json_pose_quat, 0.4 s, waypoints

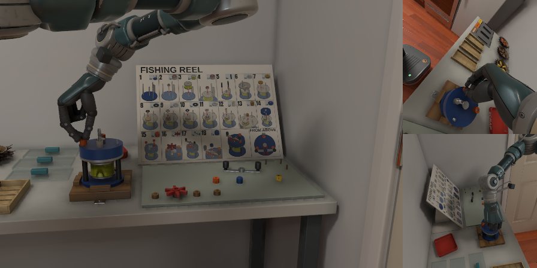R 487 -176 138, -3 -10 -99, 1 99 -10, 0, tips 16 40 124, 21 57 126, 4 51 122, -10 40 66, -22 39 60. Base. Camera -369 -321 361, 96 -14 -26, -14 -99 1
{"arm": {"position": [0.487, -0.176, 0.138], "rotation": [0.015, -0.007, -0.999, 0.052], "gripper": 0.000, "thumb": [0.016, 0.040, 0.124], "index": [0.021, 0.057, 0.126], "middle": [0.004, 0.051, 0.122], "ring": [-0.010, 0.040, 0.066], "little": [-0.022, 0.039, 0.060]}, "base": [0.000, 0.000, 0.000]}

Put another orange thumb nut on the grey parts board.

{"arm": {"position": [0.487, -0.179, 0.133], "rotation": [0.039, 0.467, -0.883, 0.039], "gripper": 0.010, "thumb": [0.014, 0.036, 0.124], "index": [0.022, 0.057, 0.125], "middle": [0.004, 0.064, 0.128], "little": [-0.021, 0.039, 0.060]}}
